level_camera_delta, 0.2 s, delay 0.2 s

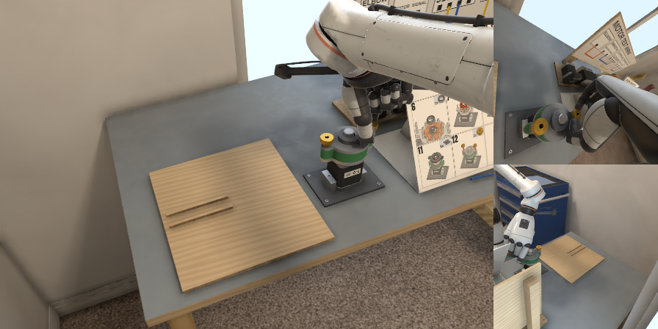R 210 514 644, 23 97 -10, 41 -1 91, 10, tips 23 44 155, 25 88 156, 9 64 89, -14 60 80, -31 59 72. Camera 635, -5 67 74, 100 7 0

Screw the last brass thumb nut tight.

R500499503500436499505t501497499i500503500m500500500r500500500l501500500
